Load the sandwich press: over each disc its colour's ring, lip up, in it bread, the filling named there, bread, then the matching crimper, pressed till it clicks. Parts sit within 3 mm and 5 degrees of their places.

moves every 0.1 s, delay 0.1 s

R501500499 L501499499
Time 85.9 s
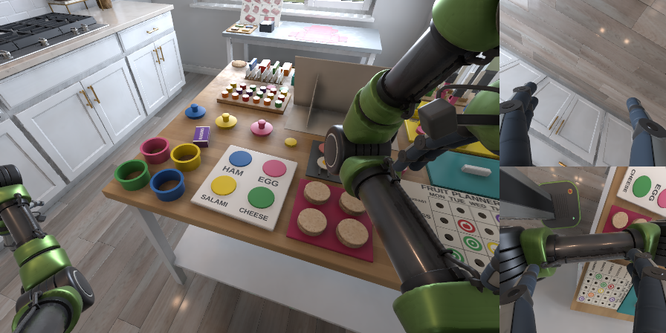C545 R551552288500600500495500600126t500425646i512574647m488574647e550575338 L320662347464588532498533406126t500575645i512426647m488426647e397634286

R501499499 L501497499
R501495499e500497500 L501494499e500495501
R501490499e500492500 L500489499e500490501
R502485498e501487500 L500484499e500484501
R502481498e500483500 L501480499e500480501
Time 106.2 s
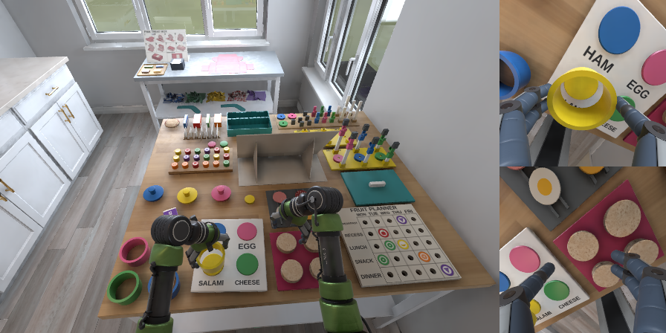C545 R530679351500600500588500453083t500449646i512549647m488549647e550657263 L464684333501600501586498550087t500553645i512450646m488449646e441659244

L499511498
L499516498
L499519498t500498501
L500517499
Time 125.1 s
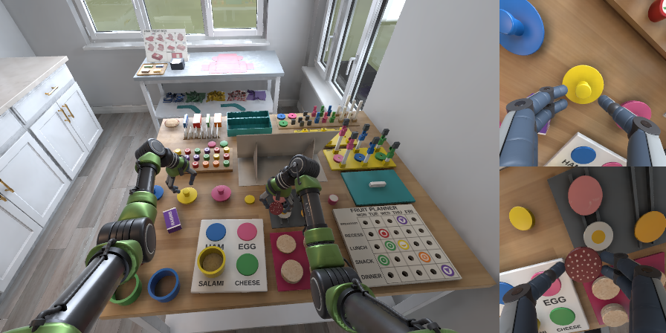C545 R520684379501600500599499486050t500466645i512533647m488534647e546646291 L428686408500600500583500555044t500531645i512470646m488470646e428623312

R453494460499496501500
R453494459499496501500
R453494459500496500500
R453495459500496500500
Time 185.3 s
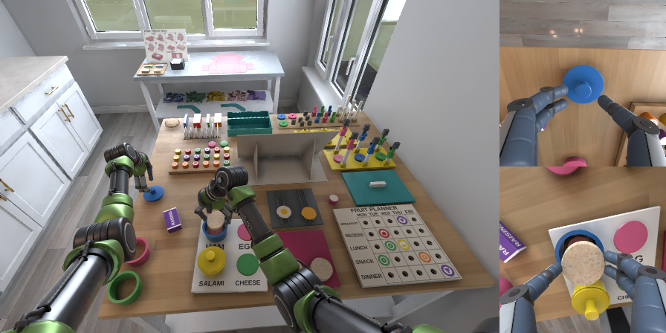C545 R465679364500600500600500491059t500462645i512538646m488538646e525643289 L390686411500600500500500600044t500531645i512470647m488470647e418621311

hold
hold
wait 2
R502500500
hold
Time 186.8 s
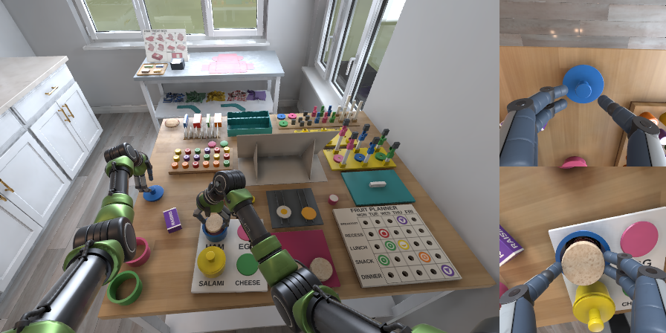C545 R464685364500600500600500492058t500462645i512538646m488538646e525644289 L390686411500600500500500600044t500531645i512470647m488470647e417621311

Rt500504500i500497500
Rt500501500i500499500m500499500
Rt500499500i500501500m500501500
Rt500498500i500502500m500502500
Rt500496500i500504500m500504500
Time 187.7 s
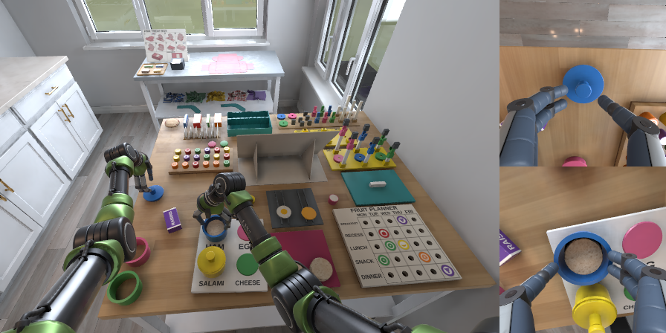C545 R464686364500600500600500492077t500453645i512547646m488547647e525644288 L390686411500600500500500600044t500531645i512470647m488470647e417621311

Rm500505500
hold
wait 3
R503494498i500499501m500499500 L500504499
R507489496500501500500 L500511499500499501500
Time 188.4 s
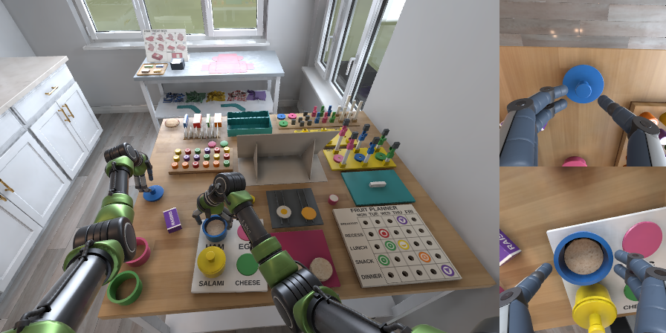C545 R464686364500600500600500492091t500446645i512554646m488554647e525644288 L390686411500600500500500600044t500531645i512470647m488470647e417621311

R519486489500503500500i500499500 L500519498
R532488482500506500500t500504501i500496500m500496500 L500523498
R545492475500508500500t500505501i500498500m500498500 L501522498500500500500
R552495471500509500500t500512500i500493500m500492500 L501517498t500496500i500504500m500504500
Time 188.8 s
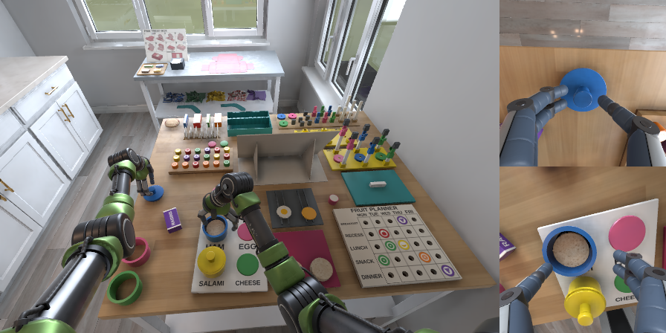C545 R472682360500600500599500487087t500447646i512552647m488552647e529647285 L390694411500600500499500600044t500531645i512470647m488470647e417619312

R555497469500509500500t500503500i500498500m500498500 L501509498t500488500i500512500m500512500
R556499468500510500500t500510499i500491500m500491500 Lt500488500i500512500m500512500
R556500468500510500500t500495500i500501500m500502500 Lt500488500i500512500m500512500
R556500468500510500500 Lt500497499i500502499m500502499
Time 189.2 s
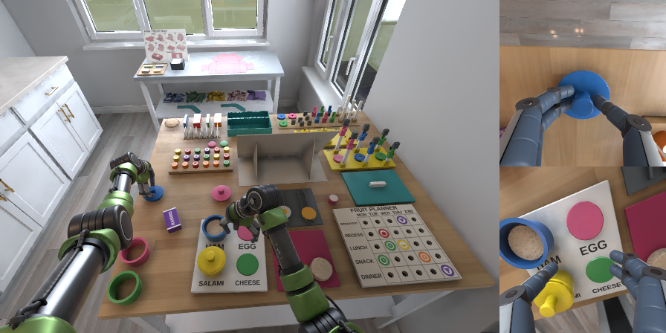C545 R491681349499600501597501475072t500456645i512546647m488545647e539654271 L389698411500600500499500600023t500520645i512480647m488480647e416615315

R556499469499509499500 Lt500491497i500507498m500507498
R556500469499509499500 Lt500484493i500511496m500513495
R555500469499510499500 Lt500481491i500514494m500517493
R554502469500510499500 Lt500483492i500511495m500518493
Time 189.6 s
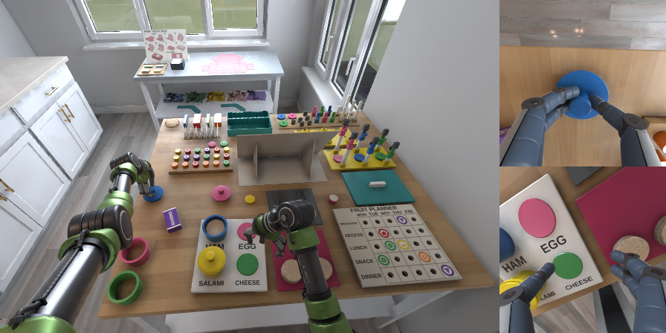C545 R512681338499600501593501464082t500450646i512549647m488549647e548659256 L389698411500600500499500600013t500515644i512488645m488482646e416615315

R550504472500509499500 Lt500486494i500508497m500518494
R544506475500507500500 Lt500490497i500505499m500515495
R532508482500505500500
R520509488
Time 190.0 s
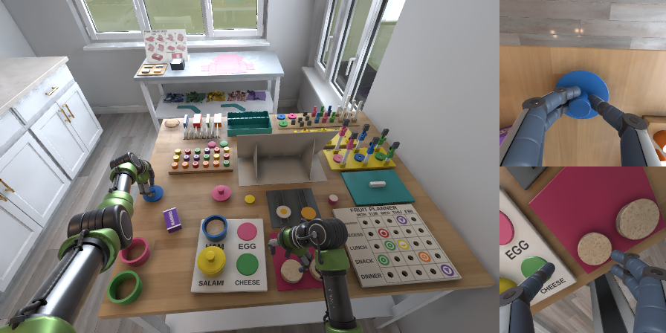C545 R529683328499600501589501454082t500450646i512549647m488549647e552659241 L389697411500600500499500600013t500515644i512488645m488482646e415615315

R509507494500502499500 Lt500489496
hold
L501498498
hold
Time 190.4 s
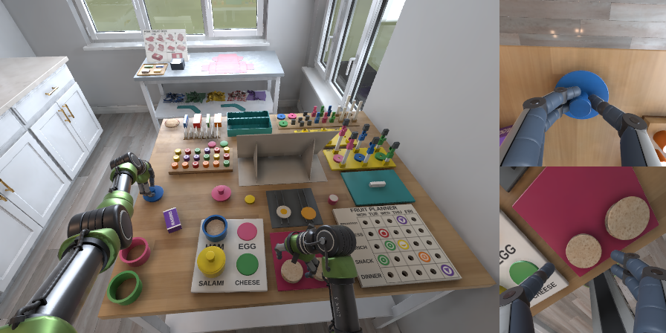C545 R532685326500600501588501452082t500449646i512549647m488549647e552659236 L389698411500600500499500600013t500515644i512489645m488482646e416615315

hold
L501492498
L502484498
L508471495500502500500
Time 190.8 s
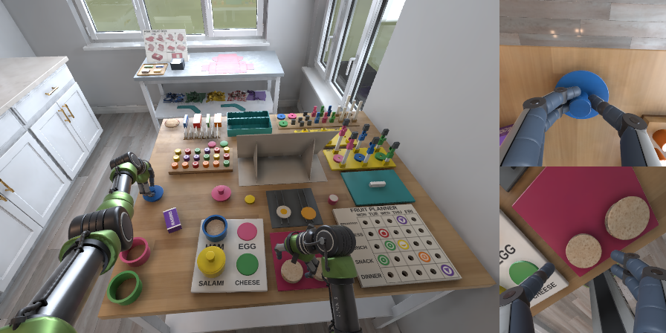C545 R532685326500600501588500452082t500449646i512549647m488549647e552659236 L389696411500600500499500600013t500515644i512489645m488482646e416616314

L516462490500504500500
L529463481500507500500
L541470474499509500500t500487494i500506497m500516494
L550480469499512500500t500485493i500508496m500518493
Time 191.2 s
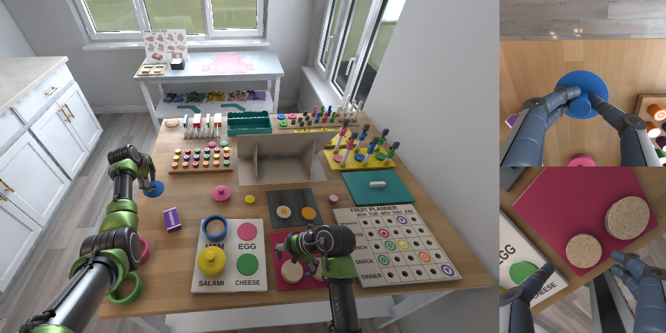C545 R532685326500600501588500452082t500449646i512549647m488549647e552659236 L396684407499600500505500600013t500515644i512489645m488482646e420626308

L555487467499513500500t500483492i500510496m500520492
L557493465499514499500
L558495465499514499500t500484493i500509496
L557496465498514499500
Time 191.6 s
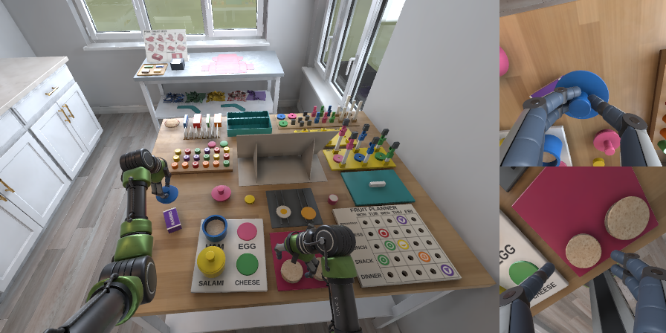C545 R532685326500600501588500452082t500449646i512549647m488549647e551659236 L415680395499600499521501598012t500514644i512489645m488482646e428639296

L558496465498514500500
L558496465499514500500
L558496465499514499500
L557496465499514499500
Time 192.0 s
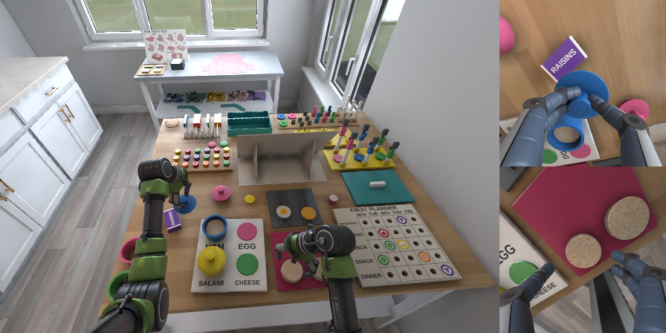C545 R532685327500600501588500452082t500449646i512549647m488549647e551659236 L436679382499600498537502593012t500515644i512489644m488482646e436647286

L556496466499513499500
L553496468499513499500
L548496470499512499500
L537497477499509499500t500487495i500507497m500518493
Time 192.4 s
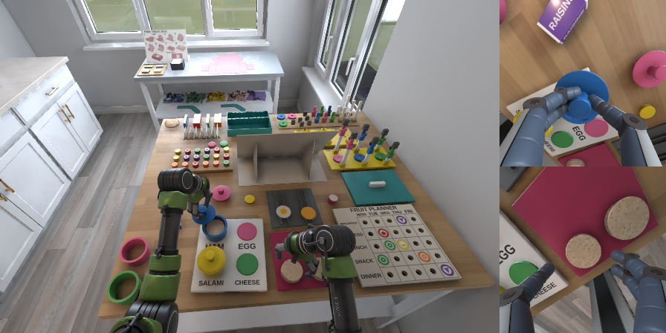C545 R532685327500600501588500452082t500449646i512549647m488549647e551659236 L456677370499600498552502585012t500515644i512489644m488482646e442651277

L525498484499506499500t500489496i500506498m500517494
L512499492t500490496i500504498m500516494
L505499496t500490496
hold
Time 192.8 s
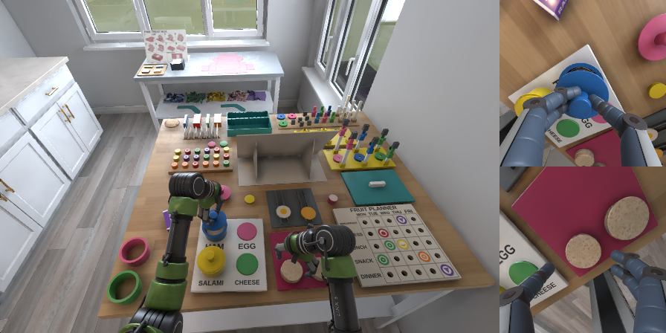C545 R532685327500600501588500452082t500449646i512549647m488549647e551659236 L464677365500600497558503581013t500515644i512489645m488482646e445653273

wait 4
L499499500
hold
hold
hold
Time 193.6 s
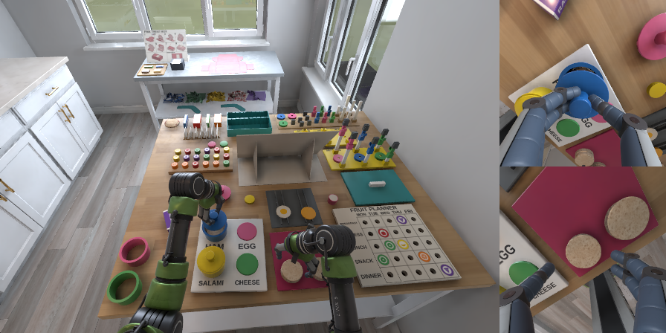C545 R532685327500600501588500452082t500449646i512549647m488549647e551659236 L464677365500600497558503581013t500515644i512489644m488482646e445653274

L499503499
L498508499499500499500
L497513498
L497515498499500499500
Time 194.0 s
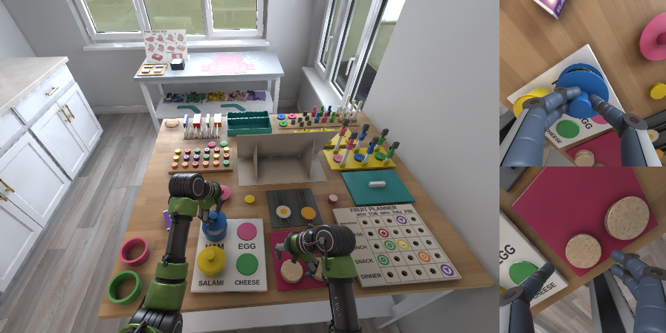C545 R532685327500600501588500452082t500449646i512549647m488549647e551659236 L464679365500600496558503581013t500515644i512489644m488482646e444653273

L498515498
L499513499
L500511498
L500509499
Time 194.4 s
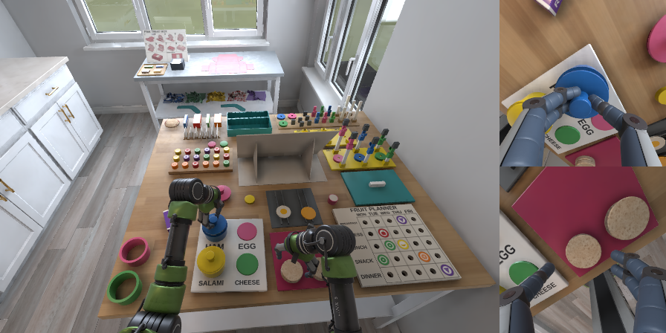C545 R532685327500600501588500452082t500449646i512549647m488549647e551659236 L463684365501600495558503581013t500515644i512489644m488482646e444654272

L500505499
L500502499
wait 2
L500505499
L500510499
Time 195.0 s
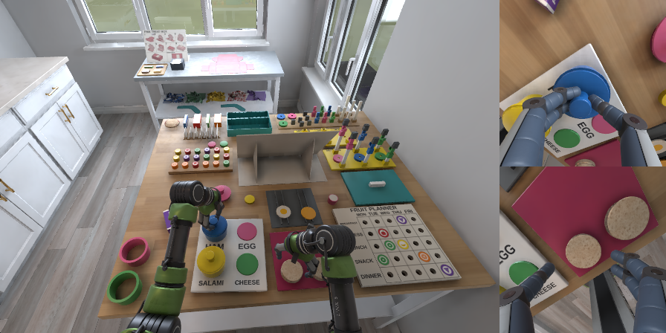C545 R532685327500600501588500452082t500449646i512549647m488549647e551659236 L463686365501600495558503581013t500515644i512489644m488482646e444654271

L500514499t500489496i500505498m500517493
L500518499t500488496i500507498m500519493
L499521498t500484493i500509497m500517495
L499523498t500483493i500510497m500518495
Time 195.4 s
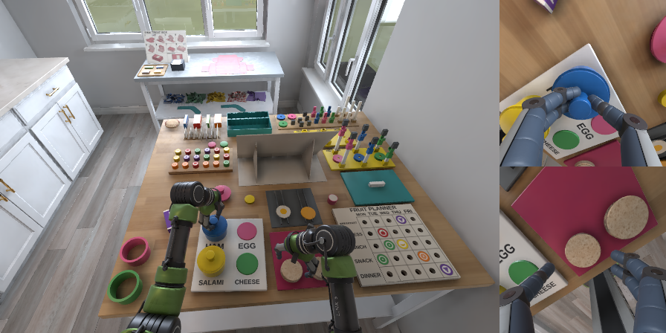C545 R532685327500600501588501452082t500449646i512549647m488549647e551659238 L463687367501600497558502581012t500514643i512489644m488481645e444654272

L499524498i500510496
hold
hold
L499517498
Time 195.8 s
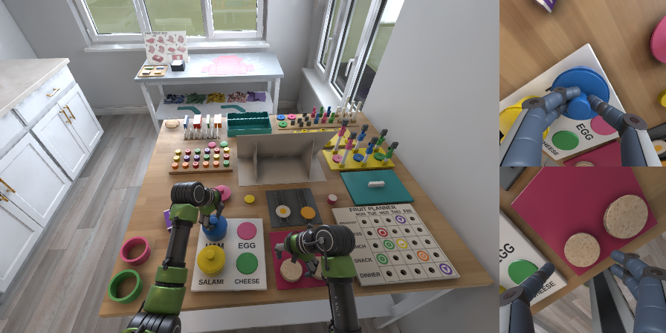C545 R532685328500600501588501452082t500449646i512549647m488549647e551659239 L463687368501600497558502581012t500513642i512488644m488480645e444654273

L498510497
L499505497
L499500497
L499497498
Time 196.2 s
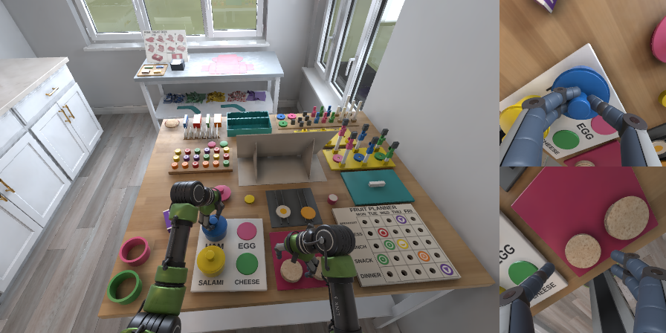C545 R532685327500600501588500452082t500449646i512549647m488549647e551659237 L463687366501600496558503581011t500513643i512489644m488481646e444654272

L499495498
hold
Lt500489495i500506498m500514495
Lt500490496
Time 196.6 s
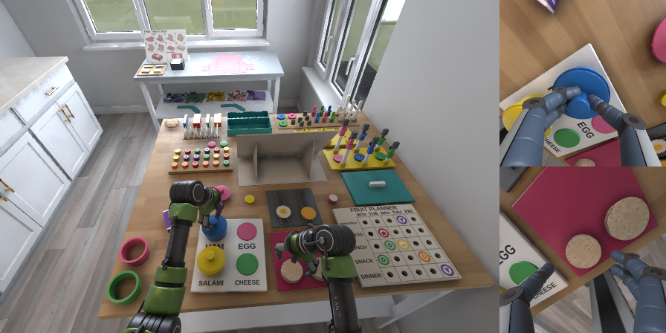C545 R532685327500600501588500452082t500449646i512549647m488549647e551659237 L463686365501600495558503581012t500513643i512488644m488481647e444654271

hold
hold
L501501499
L501503500
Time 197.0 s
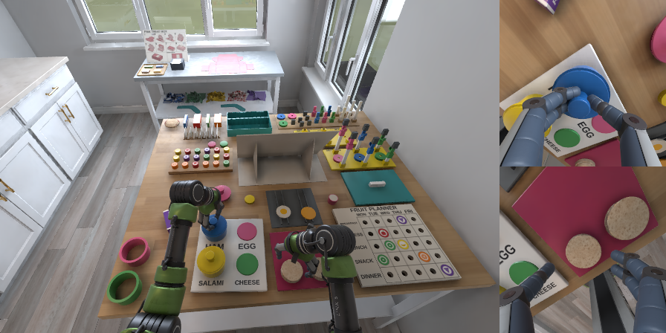C545 R532685327500600501588500452082t500449646i512549647m488549647e551659236 L463686365501600495558503581012t500514644i512488645m488481647e444654271

L501504499
Lt500492497i500505498m500511497
L500500499t500497499i500501499m500503499
L500499499t500501500i500499500m500499500
Lt500502500i500498500m500498500
L500498499t500503500i500497500m500497500
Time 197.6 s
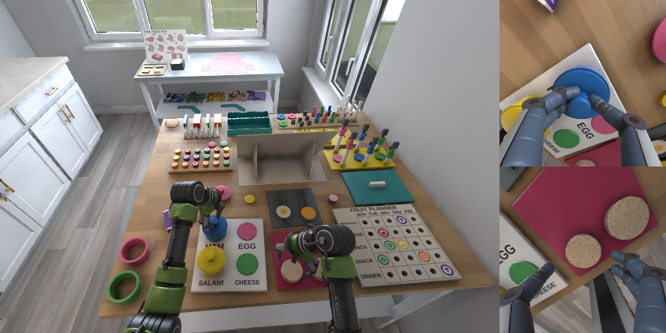C545 R532685327500600501588500452082t500449646i512549647m488549647e551659236 L464686365501600495558503581015t500515644i512487645m488479647e444654271

Lt500504500i500495500m500496500
Lt500511501i500485501m500490500
Lt500511501m500493500
Lt500509501i500490501m500496500
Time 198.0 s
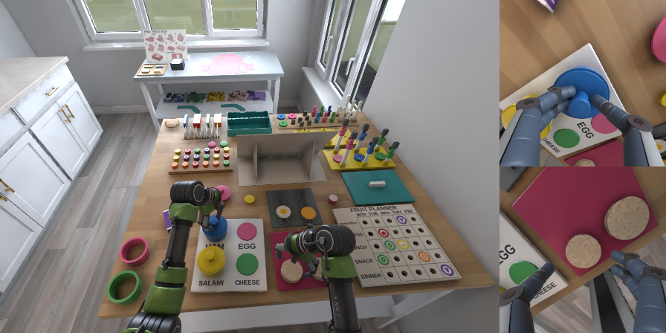C545 R532685327500600501588500452082t500449646i512549647m488549647e551659236 L464686365501600495558503581031t500523645i512478646m488473647e444654271

hold
L500499499t500501501i500500501m500502500
L500493499
L498487498i500501500
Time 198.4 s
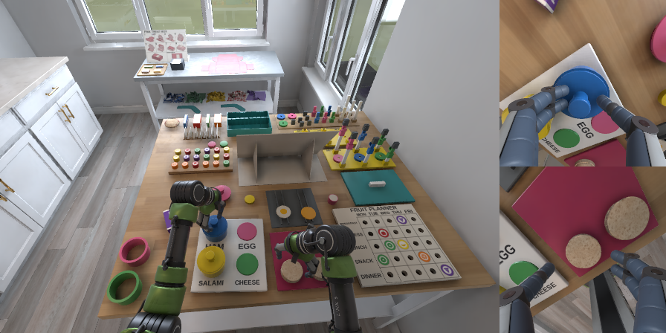C545 R532685327500600501588500452082t500449646i512549647m488549647e551659236 L464686365501600495558503581040t500529646i512472646m488471647e444654271

L489480496
L477477492t500504500i500496500m500497500
L462481487501500500500t500512500i500487500m500488500
L451488483t500520500i500480500m500480500
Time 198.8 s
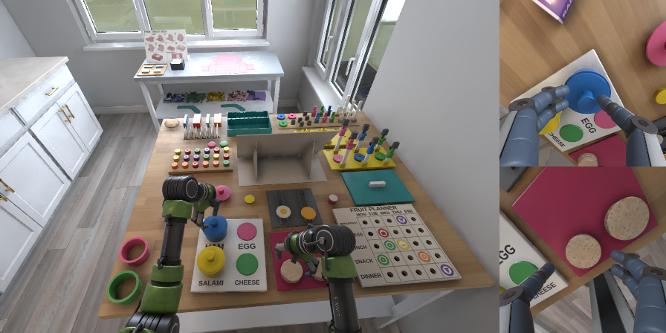C545 R532685327500600501588500452082t500449646i512549647m488549647e551659236 L458679364501600496558503581043t500531646i512471647m488471647e443654272

L444495480501500500500t500525500i500475500m500475500
L441498480t500524500i500476500m500476500
L440500480501500501500t500515499m500484499
L440499480501500501500
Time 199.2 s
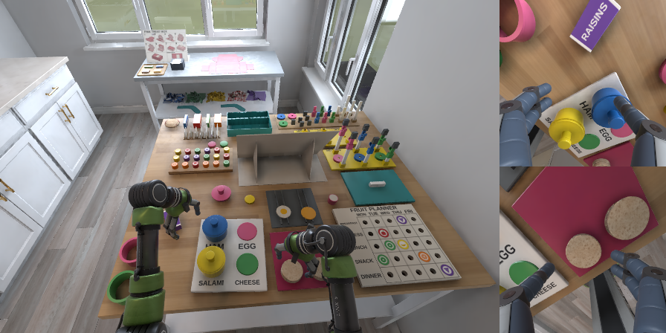C545 R532685327500600501588500452082t500449646i512549647m488549647e551659237 L439677357501600497558501581099t500559646i512443647m488443647e438655267

L440500479501500501500
L440499479t500501500
L440500479501500501500
L442502480
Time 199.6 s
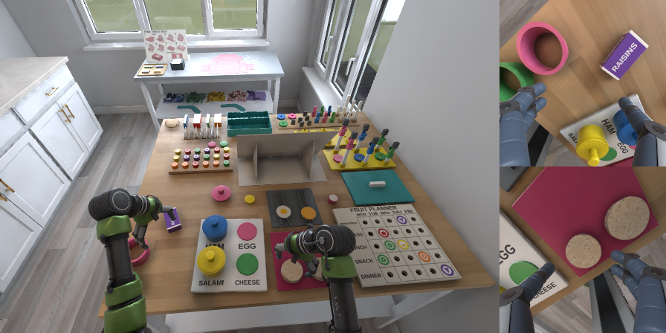C545 R532685327500600501588500452082t500449646i512549647m488549647e551659237 L416677350501600499558501581107t500563646i512438647m488438646e433656263

L447505482501500501500
L453507484
L466509488
L480510493
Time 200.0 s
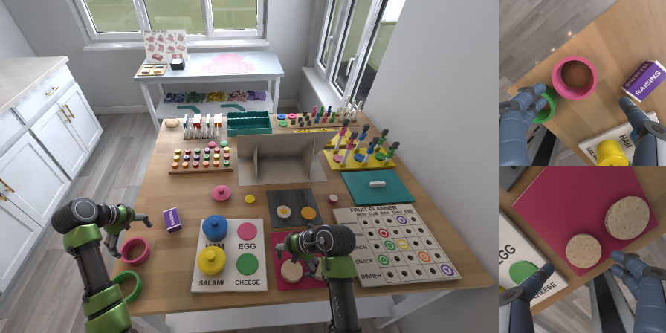C545 R532685327500600501588500452082t500449646i512549647m488549647e552659237 L398679344501600500558500581108t500563646i512438647m488438646e428656262

L492507496
L498503498
hold
hold
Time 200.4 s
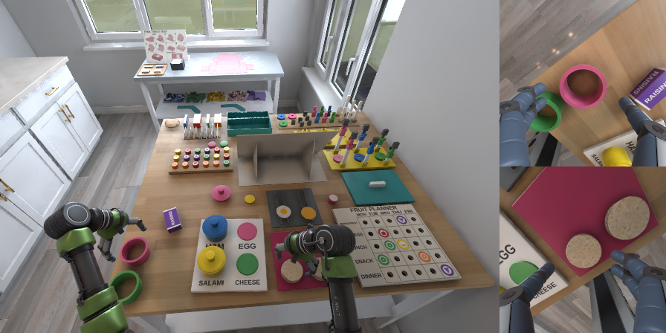C545 R532685327500600501588500452082t500449646i512549647m488549647e552659237 L394682343500600500558500581108t500563646i512438647m488438646e427656261

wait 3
L501499500
hold
L501499499
hold
hold
L501503499501500500500
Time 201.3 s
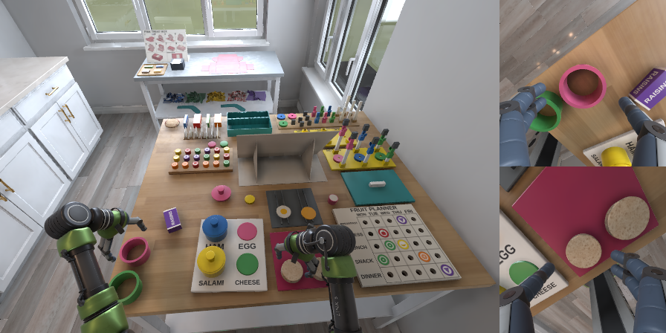C545 R532685327500600501588500452082t500449646i512549647m488549647e552659237 L394682343500600500558500581108t500563646i512438647m488438646e427656261

L501508498
L501517498
L500522497
L501525497
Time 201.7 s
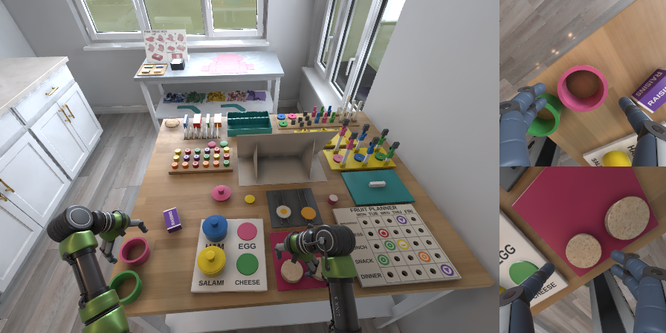C545 R532685327500600501588500452082t500449646i512549647m488549647e552659237 L394686343500600500558500581108t500563646i512438647m488438646e428656260

L500523498
L501518499
L501513499
L501508499
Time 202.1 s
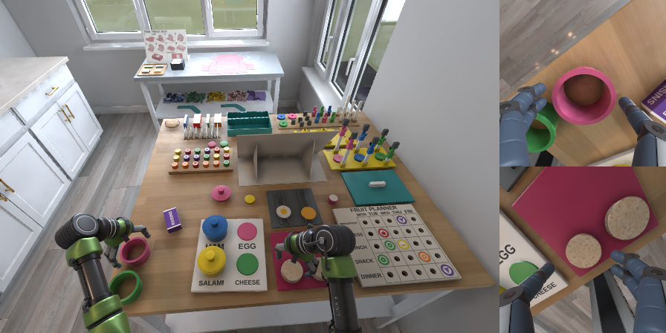C545 R532685327500600501588500452082t500449646i512549647m488549647e552659237 L394694343500600500558500581108t500563646i512438647m488438646e429657258

hold
hold
Lt500496500i500503500m500505500
Lt500489500i500511500m500511500
Lt500497501i500502501m500503501
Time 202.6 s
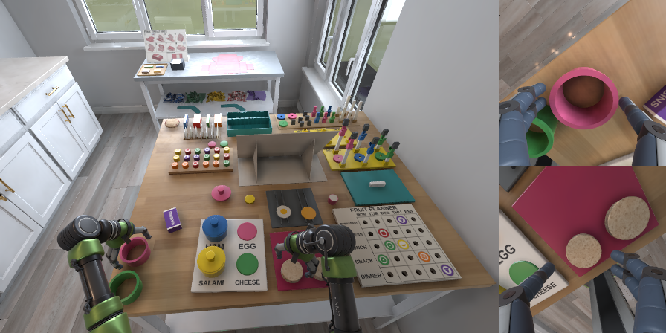C545 R532685327500600501588500452082t500449646i512549647m488549647e552659237 L394695343500600500558500581106t500562646i512439647m488439646e430657257

Lt500499500i500501500m500503500
Lt500496500i500503500m500504500
Lt500497499i500503499m500504499
Lt500497499i500503499m500503500
Lt500501500i500499500m500501500
Lt500495501i500502501m500504501
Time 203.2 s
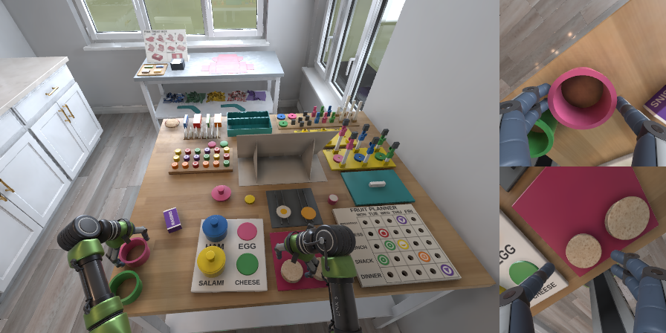C545 R532685327500600501588500452082t500449646i512549647m488549647e552659237 L394695343500600500558500581090t500555645i512447647m488448646e430657257

Lt500491501i500506501m500508501
Lt500488500i500509500m500510500
Lt500490500
Lt500489500i500507500m500512500
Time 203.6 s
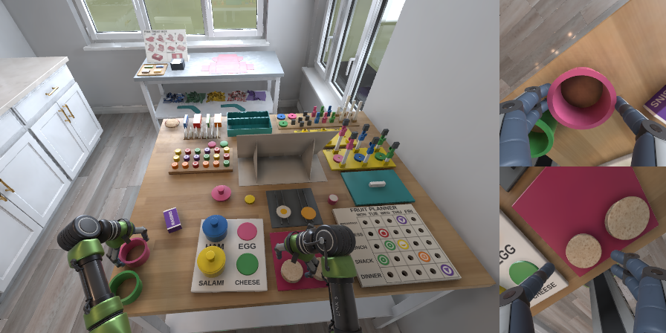C545 R532685327500600501588500452082t500449646i512549647m488549647e552659237 L394695343500600500558500581086t500552646i512449647m488449647e430657257

hold
Lt500491500i500505500m500509500
Lt500493500i500504500m500508500
L500498499t500494500i500502500m500507500
L500493499t500495500m500506500
L501485500t500495500i500501500
L507474501t500496500m500505500
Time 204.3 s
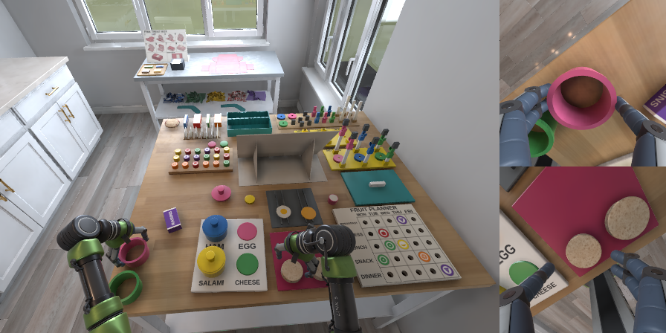C545 R532685327500600501588500452082t500449646i512549647m488549647e552659237 L394695343500600500558500581086t500552645i512450647m488449646e429657257

L515465502
L528462505500502500500t500497500i500501500
L540464508500503500500m500504500
L550471511500503499500
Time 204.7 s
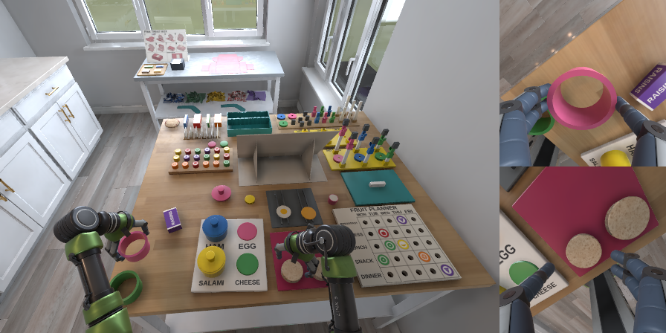C545 R532685327500600501588500452082t500449646i512549647m488549647e552659237 L399684344500600500559500581087t500553645i512449647m488449646e430657259

L555476511500503499500
L558480512500503499500i500500501
L559482512500504500500t500498500
L560483513501504499500
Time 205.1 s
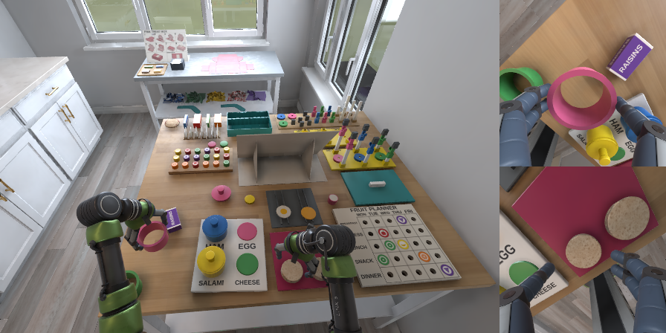C545 R532685327500600501588500452082t500449646i512549647m488549647e551659237 L418675348500600500562500578087t500553645i512449647m488449646e433657261

L560484513501504499500t500495501i500503500m500506501
L560485512500503499500t500491501i500506500m500509501
L560486512500503499500t500490501i500506500m500510501
L561489513500504499500
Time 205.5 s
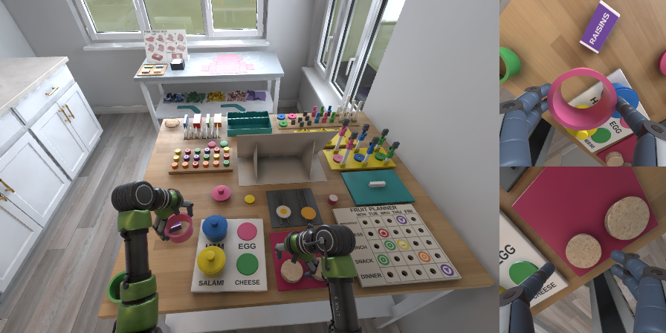C545 R532685327500600501588500452082t500449646i512549647m488549647e551659237 L440669353500600501566499575086t500552645i512450647m488449646e437656265

L561493513501504499500m500509500
L562496513501504500500t500492500i500504500
L561499512500503500500t500493500m500508500
L560501512500503499500i500503500
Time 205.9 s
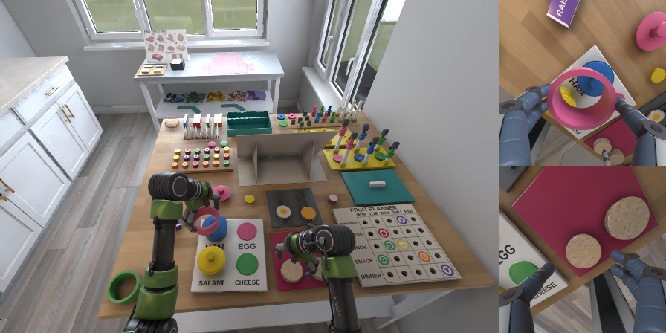C545 R532685327500600501588500452082t500449646i512549647m488549647e551659236 L462666358501600501569499572085t500552646i512450647m488449647e443654271

L559505512500504499500t500494500m500506500
L554513511501504499500t500495500i500502500
L548522510501503499500t500496500i500501500m500505500
L536531507501502499500
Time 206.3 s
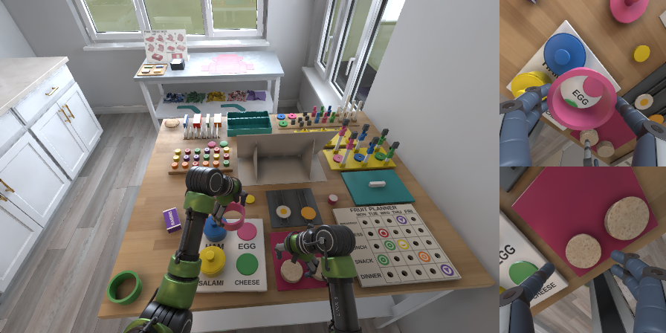C545 R532685327500600501588500452082t500449646i512549647m488549647e551659236 L483668363501600500572499569086t500552645i512450647m488449646e450651276

L524536504t500497501i500501500m500504501
L512532501
L505524500m500505500
L500512499t500493500i500503500m500507500
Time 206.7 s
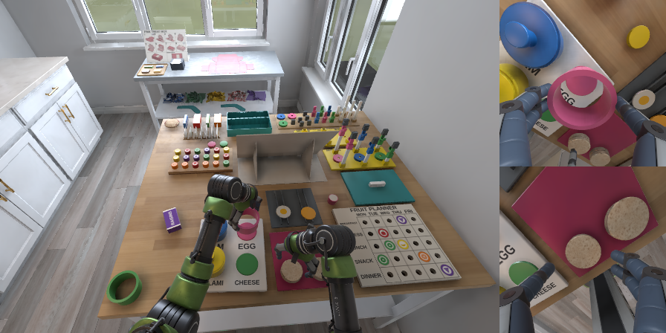C545 R532685327500600501588500452082t500449646i512549647m488549647e551659236 L494680365501600501574499568087t500553646i512450647m488449647e453651275

L499504499t500489500i500506500m500510500
L499500499t500488500i500507500m500510500
Lm500511500
Lt500492500i500504500m500508500
